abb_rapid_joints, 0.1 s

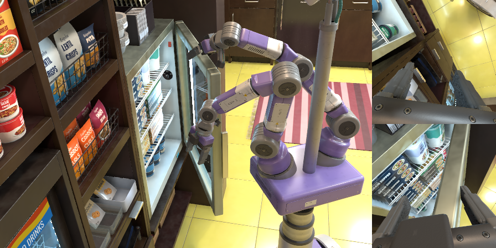R joints -73 52 8 34 -53 78 57, 345 333 769, 75 32 -58, 31 -94 -12, 94. L joints 54 -34 -14 140 -19 38 52, 98 449 449, 15 26 -95, -92 -32 -23, 71. Torso joints 246. Camera -1139 789 1437, 81 -20 -55, -28 -96 -6
T_ROB_R: MoveAbsJ [-72.6,51.7,8.1,34.2,-52.8,77.7,56.7], vmax, fine, tool0;
T_ROB_R: g_MoveTo 94.0;
T_ROB_L: MoveAbsJ [54.1,-33.6,-13.9,140.2,-19.1,38.0,51.9], vmax, fine, tool0;
T_ROB_L: g_MoveTo 71.2;
Set_torso [246.1];

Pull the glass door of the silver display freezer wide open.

T_ROB_R: MoveAbsJ [-75.5,52.6,7.7,34.2,-50.6,82.5,66.4], vmax, fine, tool0;
T_ROB_L: MoveAbsJ [54.1,-33.6,-13.8,140.2,-19.1,38.0,52.0], vmax, fine, tool0;
